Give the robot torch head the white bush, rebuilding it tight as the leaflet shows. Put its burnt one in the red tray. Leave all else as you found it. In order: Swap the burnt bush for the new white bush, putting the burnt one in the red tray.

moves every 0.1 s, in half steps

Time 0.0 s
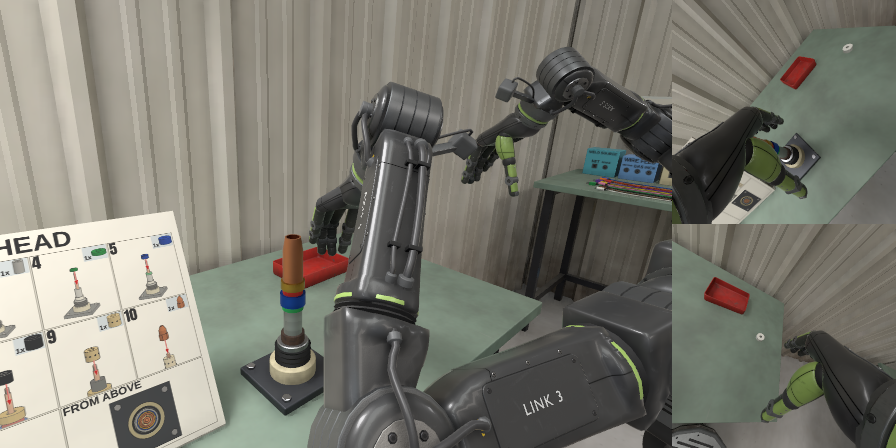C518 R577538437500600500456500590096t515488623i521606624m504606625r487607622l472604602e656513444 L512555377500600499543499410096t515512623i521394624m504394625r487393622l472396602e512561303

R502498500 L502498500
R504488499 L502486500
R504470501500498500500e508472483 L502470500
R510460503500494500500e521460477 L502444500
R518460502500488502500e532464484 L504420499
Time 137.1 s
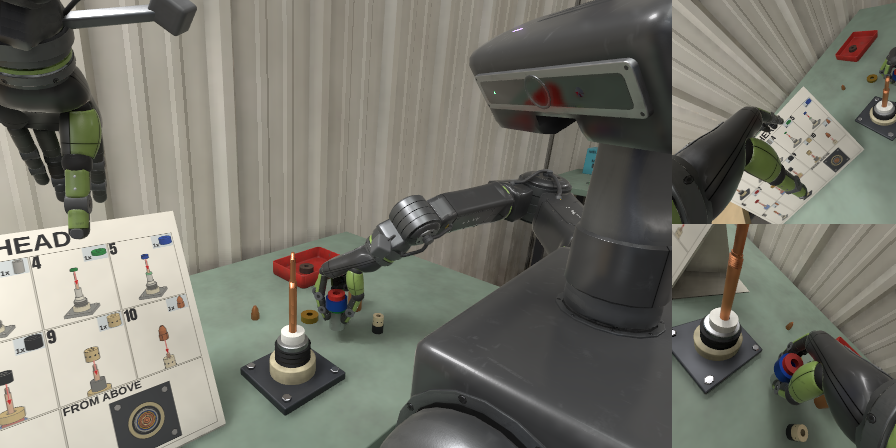C518 R504593405489599494410493543018t515528624i524559625m506563625r490543556l478541551e600543433 L443529342500600500541500409096t515512623i521394624m504394625r487393622l472396602e452512250

R502528500
R502522500
R500510500
R500502500
hold
hold
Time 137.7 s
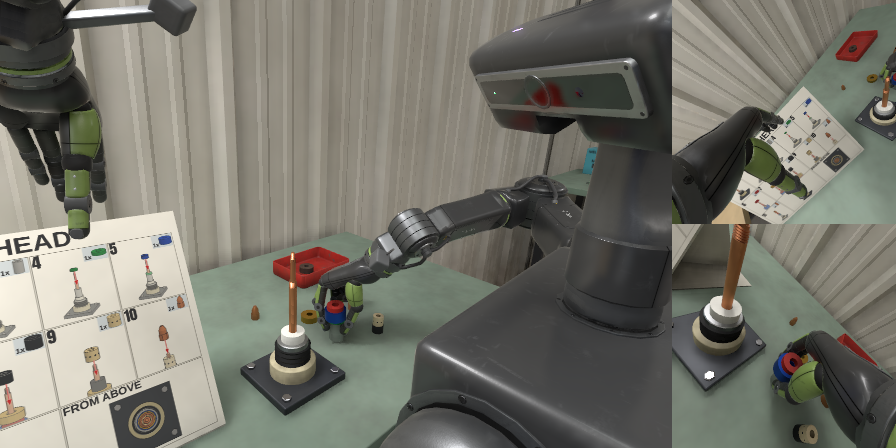C518 R504598405489599494410493543018t515528624i524559625m506563625r490543556l478541551e600546433 L443529342500600500541500409096t515512623i521394624m504394625r487393622l472396602e452512250

R502498500
R502502500
R502504500
R502504500
R502504498
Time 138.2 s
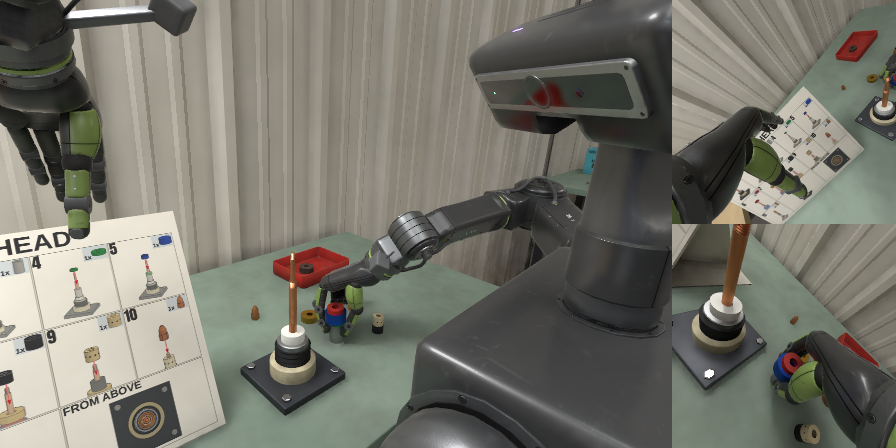C518 R504599405489599494410493543018t515528624i524559625m506563625r490543556l478541551e600547433 L443529342500600500541500409096t515512623i521394624m504394625r487393622l472396602e452512250

R502504498
R500504500
R500496500
hold
hold
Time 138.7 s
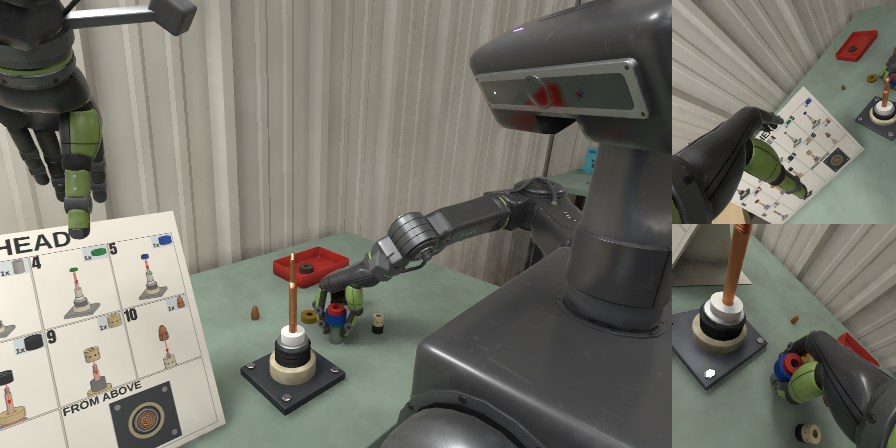C518 R504599405489599494410493543018t515528624i524559625m506563624r490543556l478541551e600547434 L443529342500600500541500409096t515512623i521394624m504394625r487393622l472396602e452512250

hold
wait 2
Rt500509498m500493498
Rt500502500i500499500m500499500
Rt500498500i500502500m500502500
Rt500496500i500504500m500504500
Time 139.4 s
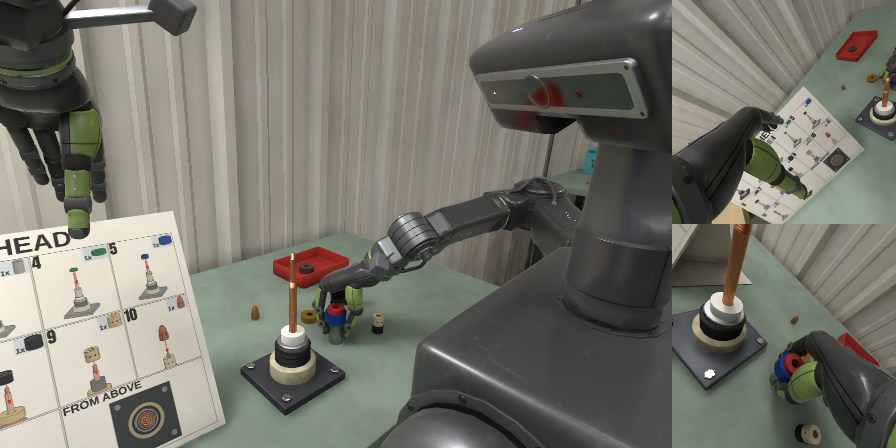C518 R504599405489599494410493543020t516527625i524559625m506564625r490543556l478541551e600547434 L443529342500600500541500409096t515512623i521394624m504394625r487393622l472396602e452512250

Rt500493499i500512500m500508499r500499502l500499501
R502496500t500484500i500519501m500517500r500497503
R502488500t500489500i500517500m500513500r500498506l500499504
R502480498502500498500i500510500r500499504
R501476496503500494500r500500503l501499506
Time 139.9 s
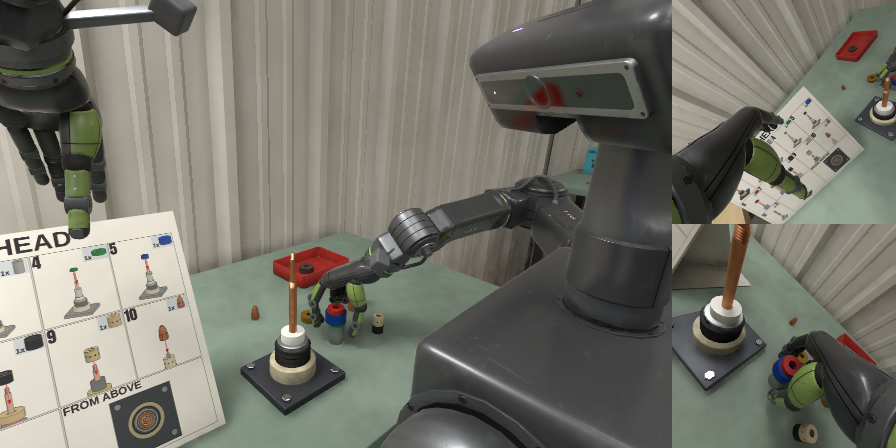C518 R504598405489599494410493543051t515513624i524578625m506580625r490540560l478540553e600546433 L443529342500600500541500409096t515512623i521394624m504394625r487393622l472396602e452512250

R499476496505500491500r500501504
R499476494505500491500l501499504
R501478494505502491500
R501480494505502491500r500500502
R501482496505500491500
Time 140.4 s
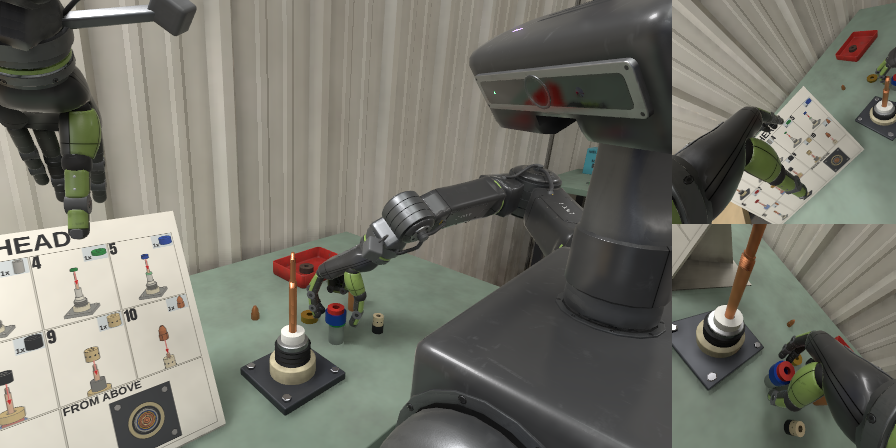C518 R505591404498600499410499543052t515513624i524580625m506580625r490541565l479539559e595540433 L443529342500600500541500409096t515512623i521394624m504394625r487393622l472396602e452512250

Rr500499501
hold
hold
hold
R500498502t500505500i500495500m500496500
hold
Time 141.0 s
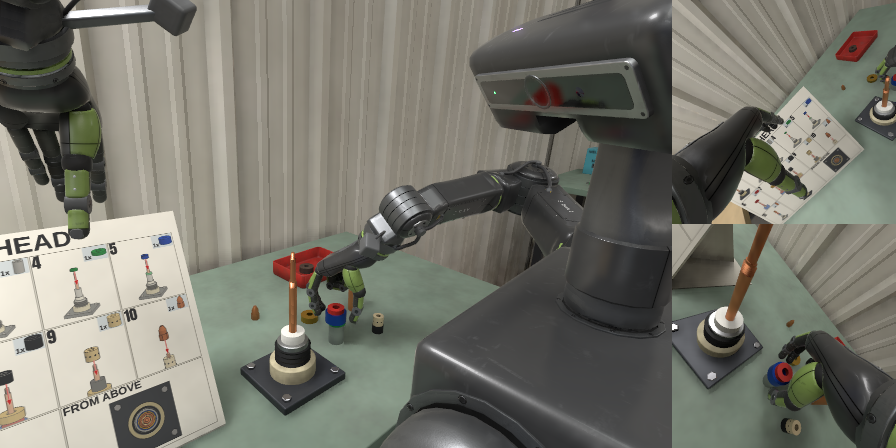C518 R505590404500600500410500543051t515514624i524579625m506580625r490540566l479539559e593539433 L443529342500600500541500409096t515512623i521394624m504394625r487393622l472396602e452512250

R500500502t500505500i500495500m500496500
Rt499504500i500495500m500496500
Rt499504500i500495500m500496500
Rt500504500i500495500m500496500
Rt500504500i500495500m500496500
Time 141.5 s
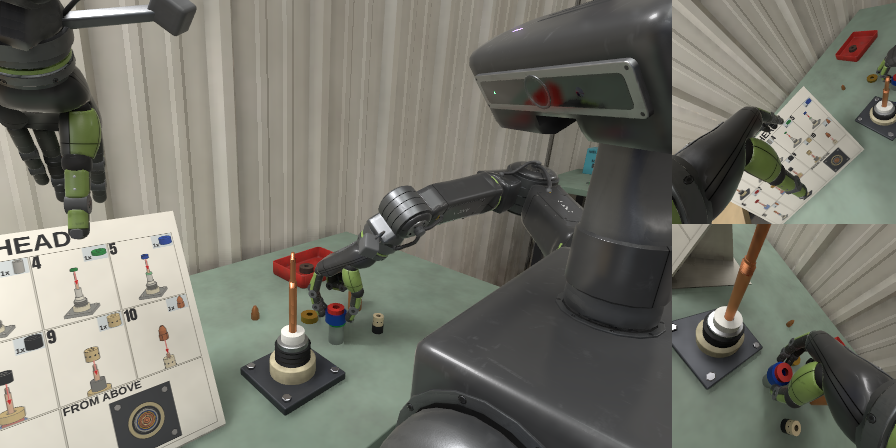C518 R505590404500600500410500543036t515521624i524571625m506573625r490540566l479539559e593539433 L443529342500600500541500409096t515512623i521394624m504394625r487393622l472396602e452512250

Rt500504500i500495500m500496500
Rt500499500i499500500m500496500
Rt500499500i500501500m500496501
Rt500502499i500498499m500501500
Rt501509498i500495499m500500499r500500499
Rt501510499m500499499r500500497l500500497
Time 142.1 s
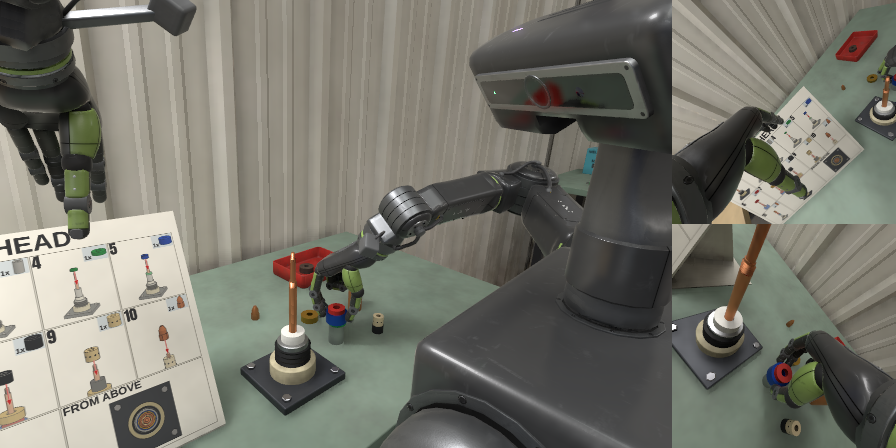C518 R505590404500600500410500543033t515521624i524569625m506569625r490540566l479539559e593539433 L443529342500600500541500409096t515512623i521394624m504394625r487393622l472396602e452512250

Rt501506500
Rr500500497
Rt501507499i499495499m500497499r500500497l501501498
Rl501501498
Rt501508498i499495499r500500497l501501498
Rr500500497l500500498
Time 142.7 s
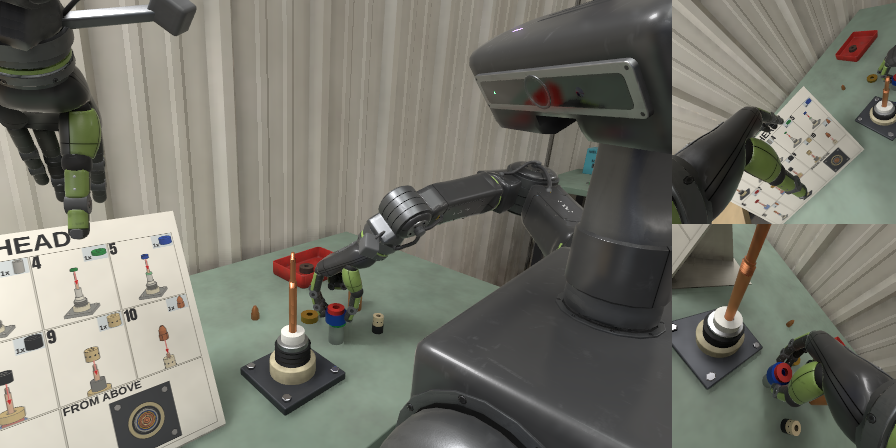C518 R505590404500600500410500543031t515523625i524568625m506569625r490540561l479540555e593539433 L443529342500600500541500409096t515512623i521394624m504394625r487393622l472396602e452512250

Rl500500498
hold
Rr500501499l500501499
hold
R502492500
R502488498500502500500r499501499l500501499
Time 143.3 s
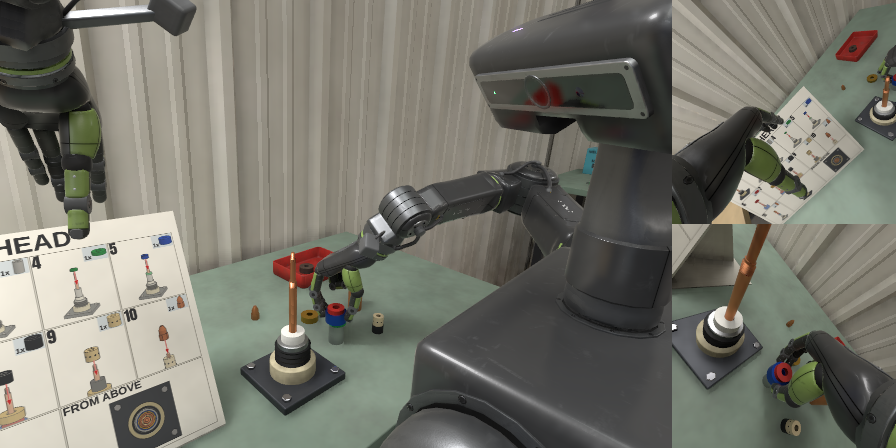C518 R505590404500600500410500543031t515523624i524569625m506569625r490541558l479541552e593539433 L443529342500600500541500409096t515512623i521394624m504394625r487393622l472396602e452512250

R501490496500506500500
R503496494500508500500
R503496494500510500500i499494499r500502499
R503496494500510500500
R503498492500510500500
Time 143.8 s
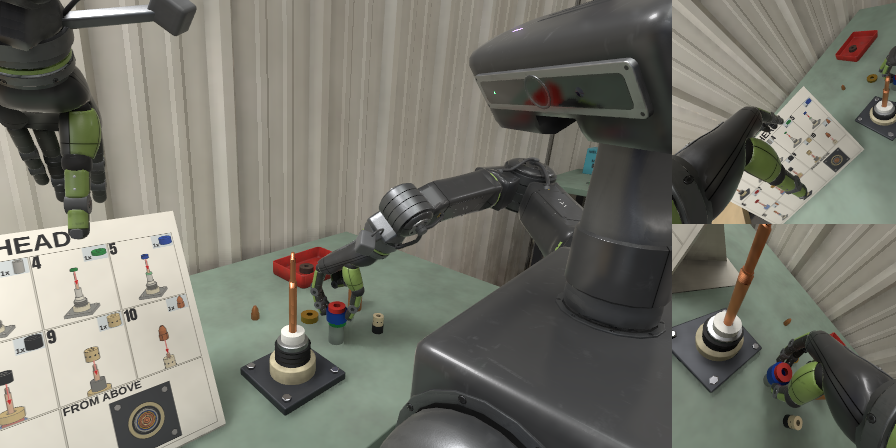C518 R505589403500600500413500549031t515523624i524568625m506569625r490542557l478542552e591538432 L443529342500600500541500409096t515512623i521394624m504394625r487393622l472396602e452512250

R503500492500510500500
R503498492500510500500
R503498492500510500500
R503498492500512500500
R503498492500512500500
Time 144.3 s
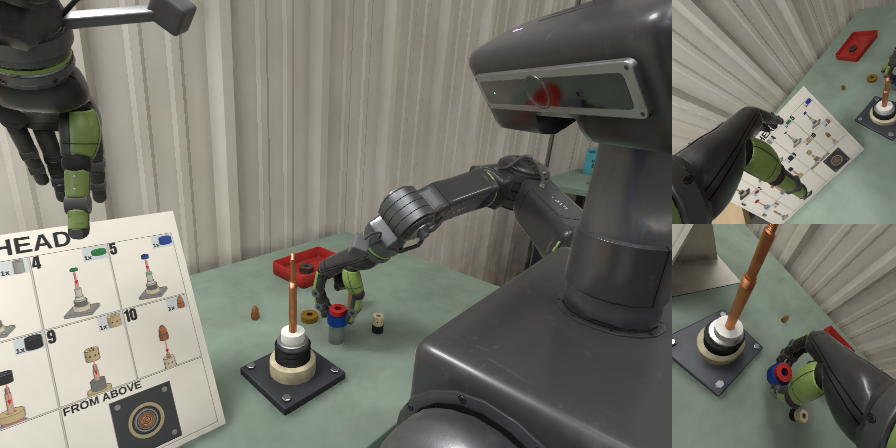C518 R506589400500600500419500558031t515523624i524568626m506569625r490543556l478542551e588536432 L443529342500600500541500409096t515512623i521394624m504394625r487393622l472396602e452512250

R503498492500510500500
R505498493500510500500
R505498491500510500500
R503498492500510500500
R503498492500510500500
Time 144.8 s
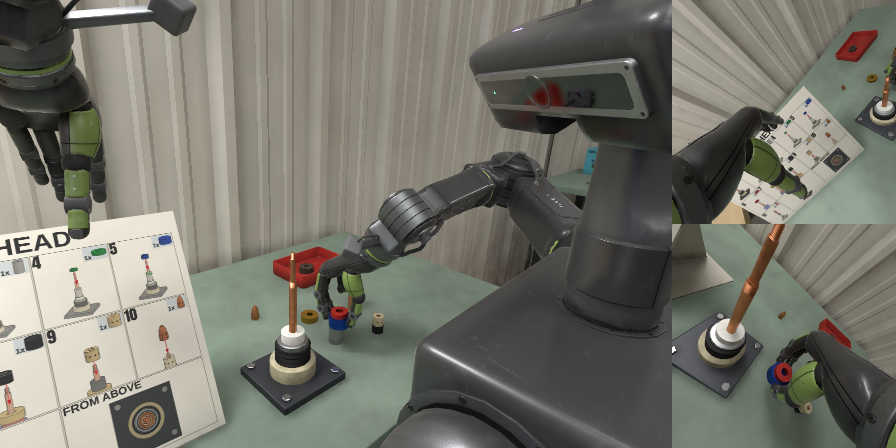C518 R506589398500600500424500565031t515523624i524568626m506569625r490543556l478542551e584535432 L443529342500600500541500409096t515512623i521394624m504394625r487393622l472396602e452512250

R503498494500512500500e485484494
R503498492500512500500
R503498492500510500500
R503498492500510500500
R503498494500510500500
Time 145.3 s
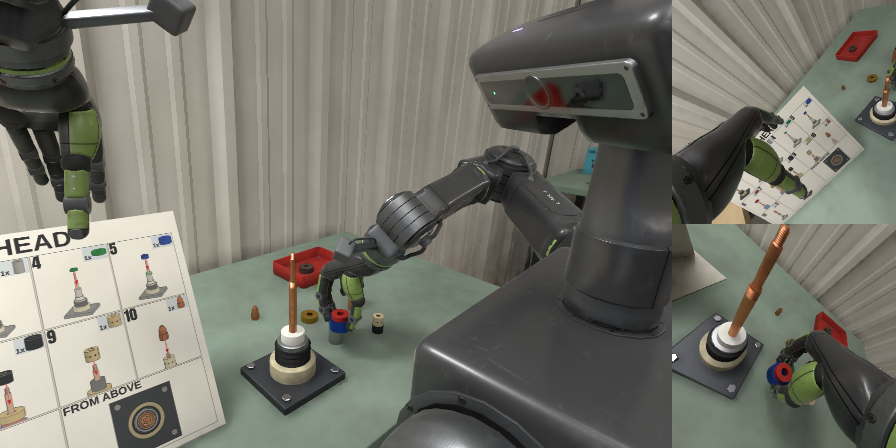C518 R507589396500600500432500573031t515523624i524568626m506569625r490543556l478542551e580532430 L443529342500600500541500409096t515512623i521394624m504394625r487393622l472396602e452512250

R503498494500510500500
R503498494500508500500
hold
R502498500500502500500
R502498500
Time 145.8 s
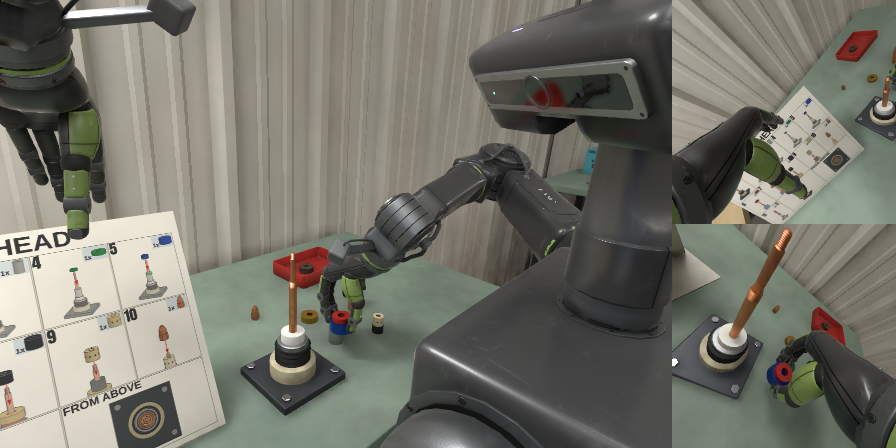C518 R507589395500600500436500577031t515523624i524568626m506569625r490543556l478542551e577531430 L443529342500600500541500409096t515512623i521394624m504394625r487393622l472396602e452512250

hold
R502498500500498500500
R502498500500486500500
R502498500500472502500
R502498502500464502500
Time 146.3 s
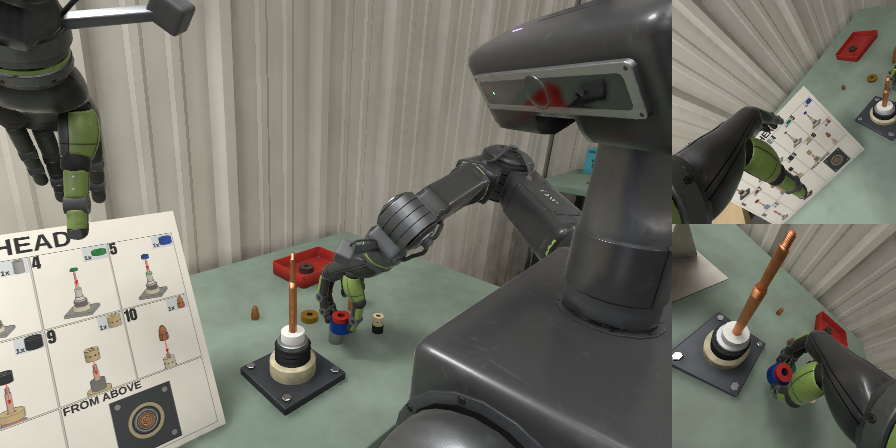C518 R507589395500600500429500570031t515523624i524568626m506569625r490543556l478542551e580532430 L443529342500600500541500409096t515512623i521394624m504394625r487393622l472396602e452512250

R502498502500464500500
R502498500500464500500
R500498500500464500500
R500498500500464500500
R500498500500464500500
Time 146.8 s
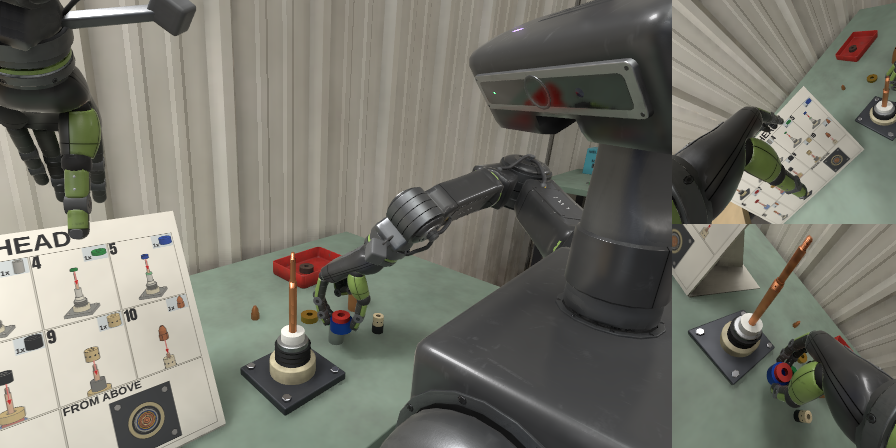C518 R507589395500600500409500542031t515523624i524568626m506569625r490543556l478542551e590536432 L443529342500600500541500409096t515512623i521394624m504394625r487393622l472396602e452512250

R502500500500464500500
R502500502498466502500
R500498502498466502500
R500498500500466500500
R502504500500478500500t500508499
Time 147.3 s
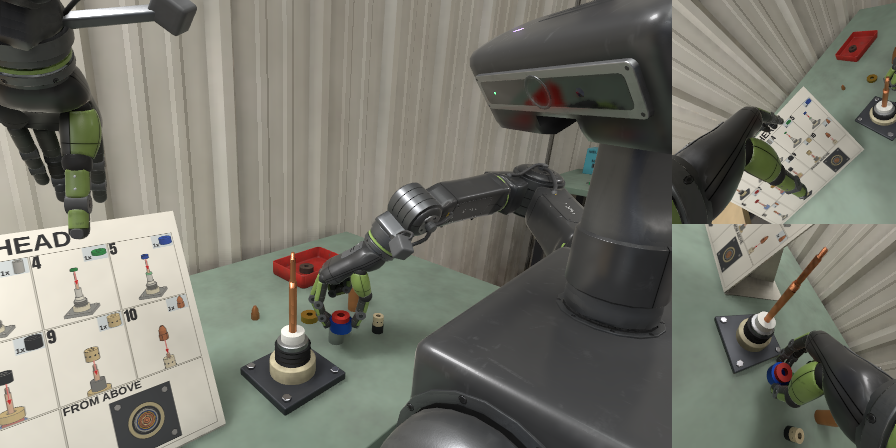C518 R507589395500600500401500511031t515523624i524568626m506569625r490543556l478542551e596541433 L443529342500600500541500409096t515512623i521394624m504394625r487393622l472396602e452512250

R502510500m500498500
R502512500
R502510498
R502506500
R500502500
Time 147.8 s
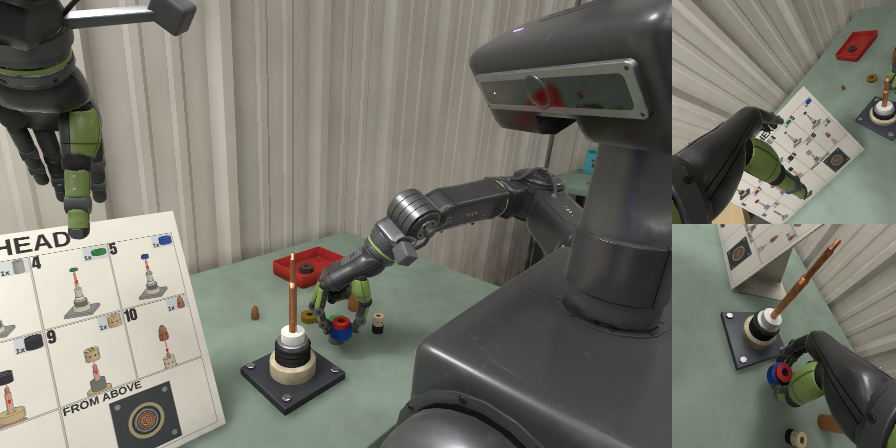C518 R507592395500600500400500508031t514523624i524568626m506569625r490543556l478542551e597542433 L443529342500600500541500409096t515512623i521394624m504394625r487393622l472396602e452512250

hold
hold
R504498503
R505498507
R503498508
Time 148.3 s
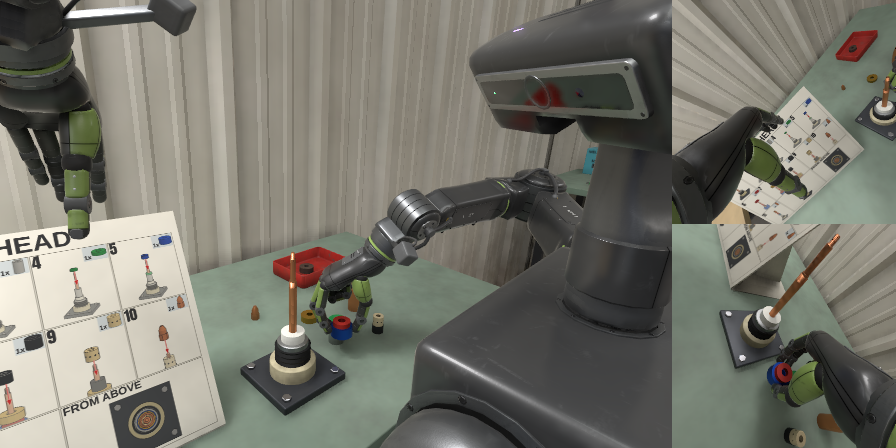C518 R507592396500600500400500508031t514523624i524568626m506569625r490543556l478542551e598543433 L443529342500600500541500409096t515512623i521394624m504394625r487393622l472396602e452512250

R501498506
R501498504
R501498504
R501498504t502508499
R501498504
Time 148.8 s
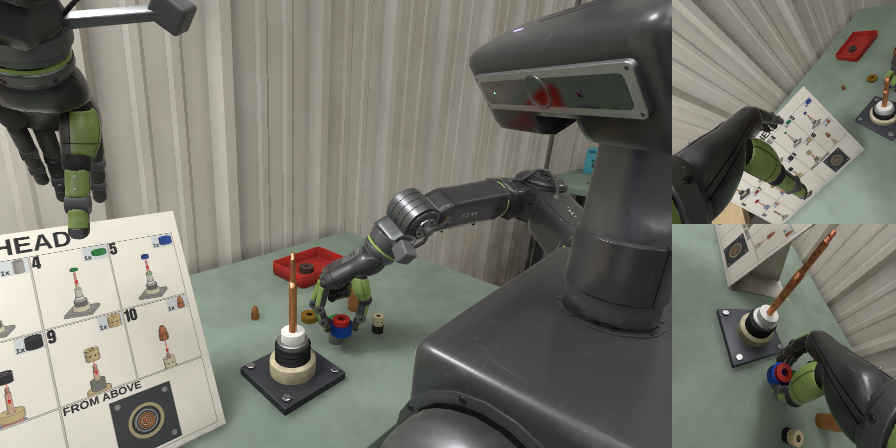C518 R507592397500600500400500508031t514523624i524568626m506569625r490543556l478542551e598543433 L443529342500600500541500409096t515512623i521394624m504394625r487393622l472396602e452512250

hold
R500498502
hold
hold
hold
R500498502
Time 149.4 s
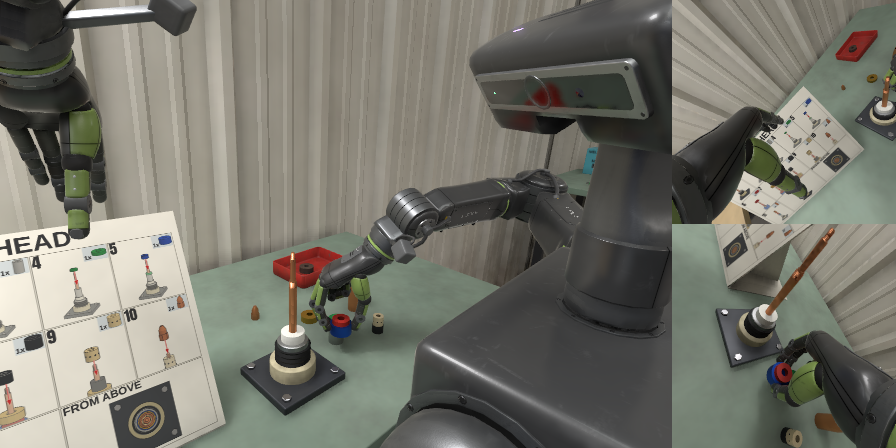C518 R507592397500600500400500508031t514523625i524568626m506569625r490543556l478542551e599543433 L443529342500600500541500409096t515512623i521394624m504394625r487393622l472396602e452512250

Re500492498
hold
R502494498
R503492496
R501486496
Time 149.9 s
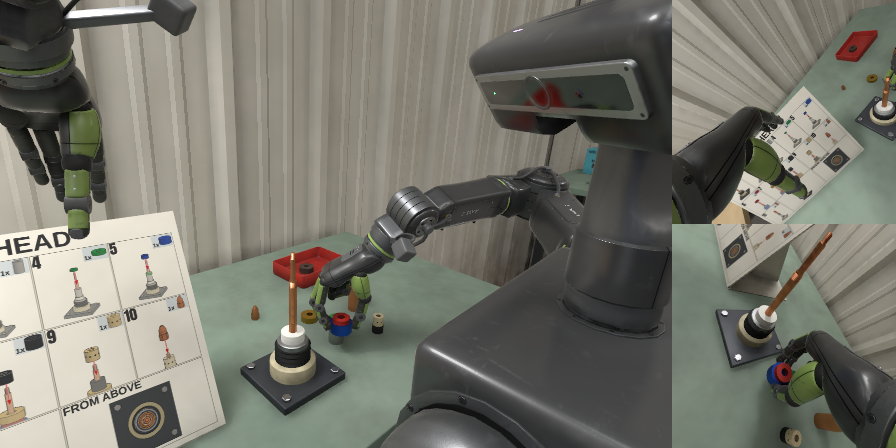C518 R507591397500600500400500508031t514523625i524568626m506569625r490543556l478542551e599542433 L443529342500600500541500409096t515512623i521394624m504394625r487393622l472396602e452512250

R502482500
R500482502500502500500
R501486504500504500500
R499492506500506500500
R499496508500508500500
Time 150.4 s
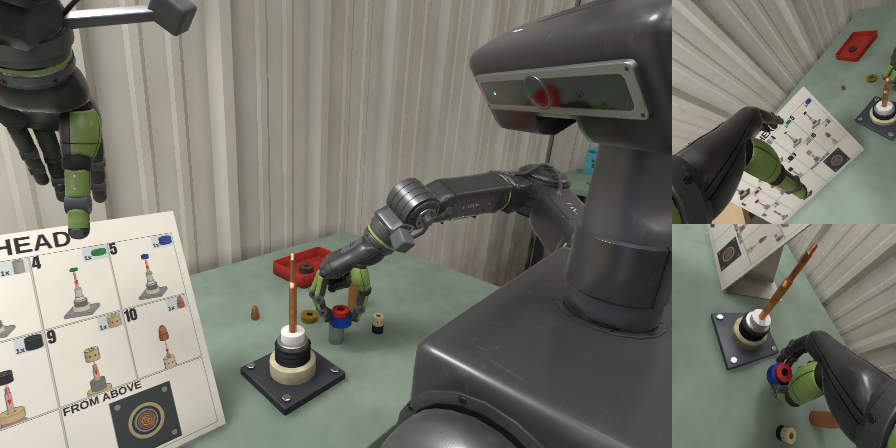C518 R506588398500600500401500511031t514523625i524568626m506569625r490543556l478542551e599540433 L443529342500600500541500409096t515512623i521394624m504394625r487393622l472396602e452512250

R499498510500510500500
R499500510500510500500
R499498510502510500500
R499498510502510500500
R499498510500510500500
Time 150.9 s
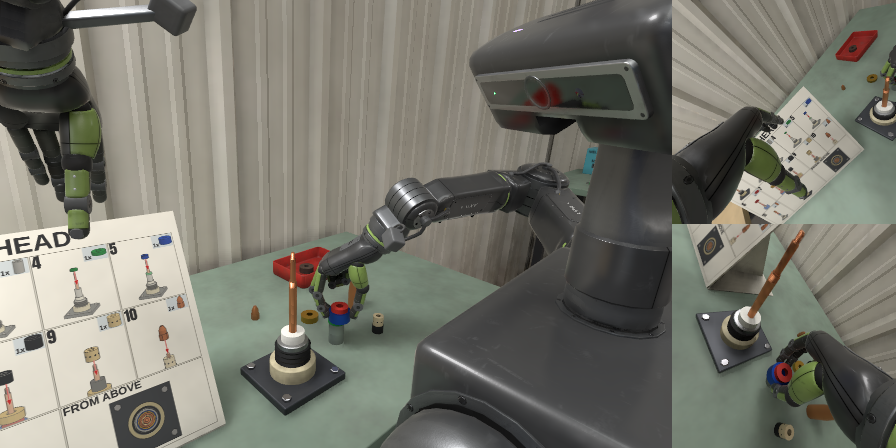C518 R506588401500600500402500520031t514523625i524568626m506569625r490543556l478542551e598540433 L443529342500600500541500409096t515512623i521394624m504394625r487393622l472396602e452512250

R499498510500510500500
R499498510500512500500
R499498510500510500500
R499498510500510500500
R499498510500510500500
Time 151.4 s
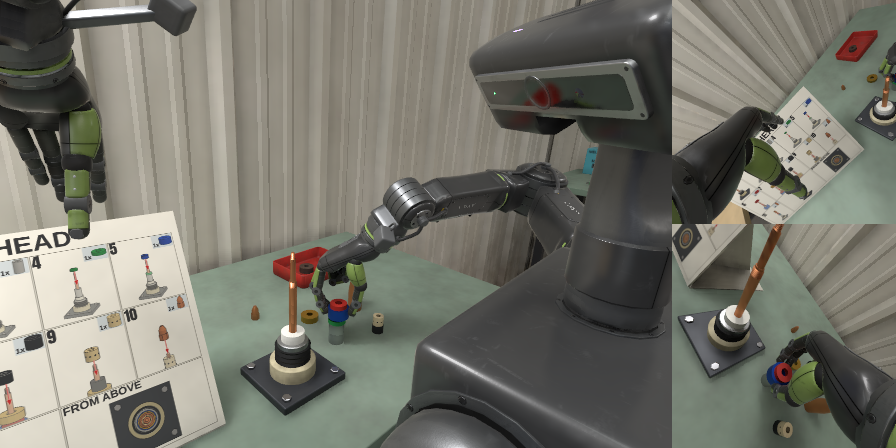C518 R506588404500600500404500529031t514523625i524568626m506569625r490543556l478542551e597540433 L443529342500600500541500409096t515512623i521394624m504394625r487393622l472396602e452512250

R499498510500510500500
R499498510500510500500
R499498508500510500500
R501498506500508500500
R501498504
